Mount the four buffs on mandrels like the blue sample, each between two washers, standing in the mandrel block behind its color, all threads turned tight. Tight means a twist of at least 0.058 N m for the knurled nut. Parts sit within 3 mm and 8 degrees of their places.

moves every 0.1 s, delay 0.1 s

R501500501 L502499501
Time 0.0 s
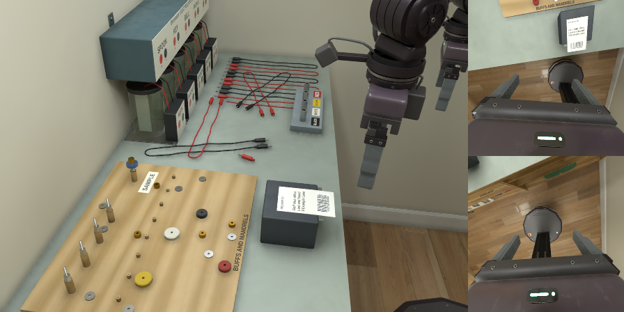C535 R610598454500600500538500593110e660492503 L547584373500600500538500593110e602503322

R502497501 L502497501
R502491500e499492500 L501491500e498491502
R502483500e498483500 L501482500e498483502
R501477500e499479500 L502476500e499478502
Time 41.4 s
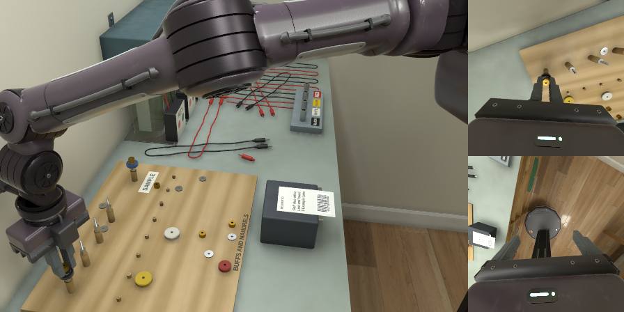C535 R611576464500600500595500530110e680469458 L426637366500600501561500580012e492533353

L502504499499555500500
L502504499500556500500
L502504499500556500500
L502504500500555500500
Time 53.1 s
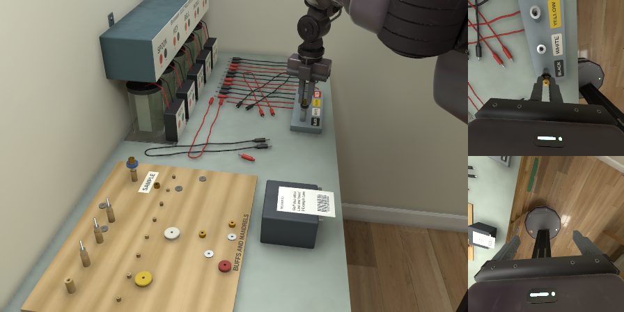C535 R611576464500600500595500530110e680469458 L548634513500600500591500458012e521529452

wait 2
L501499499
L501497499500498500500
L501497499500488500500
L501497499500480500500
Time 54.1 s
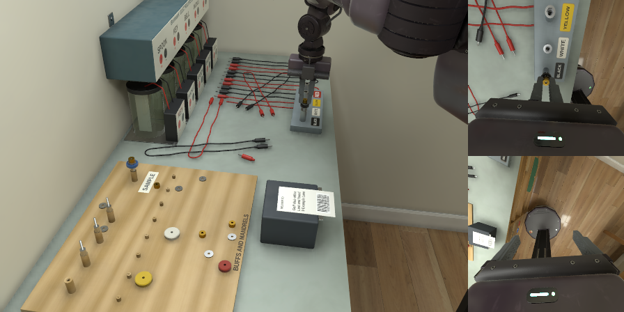C535 R611576464500600500595500530110e680469458 L548633513500600500598500478012e520531452

hold
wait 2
L500499499
L500497499501498500500
L501497499501489500500
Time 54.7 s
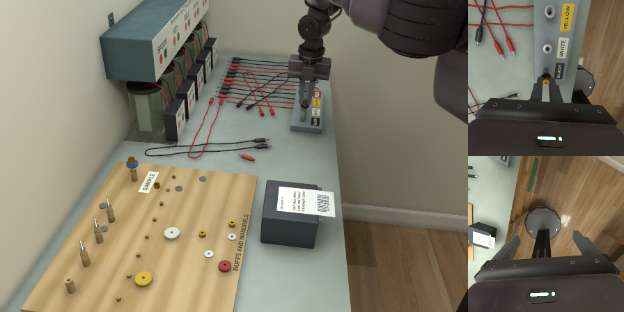C535 R611576464500600500595500530110e680469458 L548634513500600500598500478012e521531452

L501498499500480500500
L501499499500485499500
L501500499
L501502499
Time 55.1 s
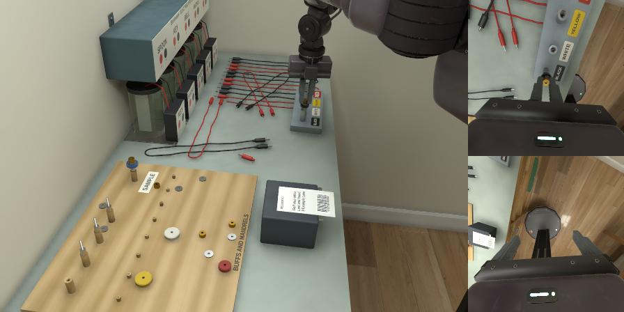C535 R611576464500600500595500530110e680469458 L548633513500600500600500498012e520532451

hold
L501501499
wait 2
L501499499
L501497499500499500500
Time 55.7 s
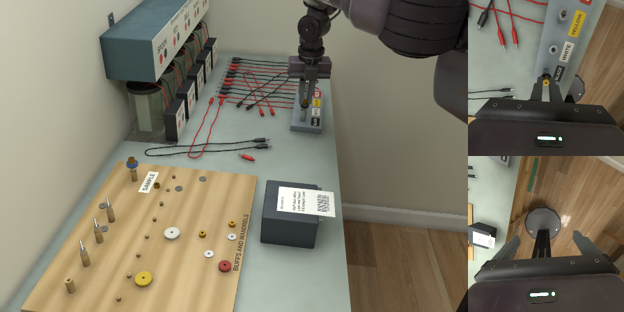C535 R611576464500600500595500530110e680469458 L548634513500600500600500498012e520533451

L501497499500494500500
L501497499500490500500
L501499499501493500500
L501500499
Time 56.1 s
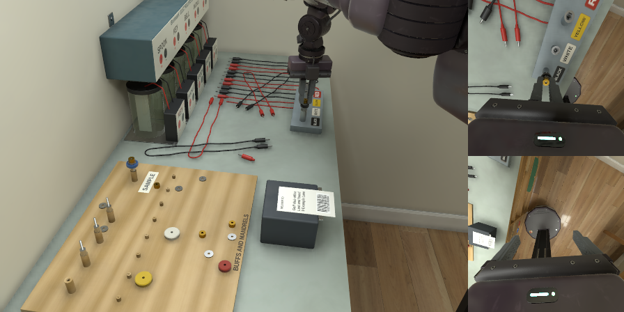C535 R611576464500600500595500530110e680469458 L548633513500600500600500508012e520533451

L500501499500499500500
L500502499
hold
hold
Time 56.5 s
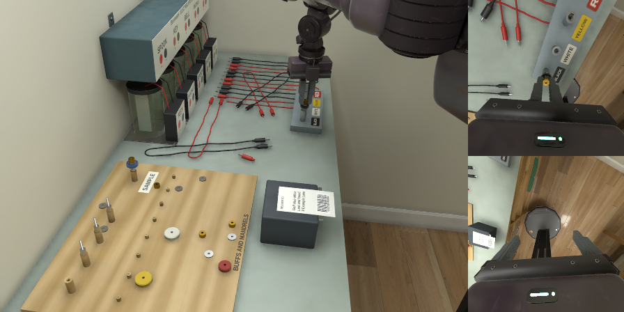C535 R611576464500600500595500530110e680469458 L548634513500600500600500509012e519534451

hold
L501499499
L501497499500498500500
L501497499500489500500e502499502
L501497499501480500500
L501499499501485500500
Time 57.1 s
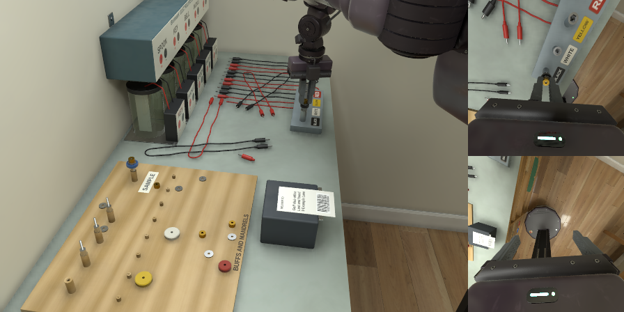C535 R611576464500600500595500530110e681469457 L548633513500600500599500517012e520533451

L500500499
L500502499
L500503499
hold
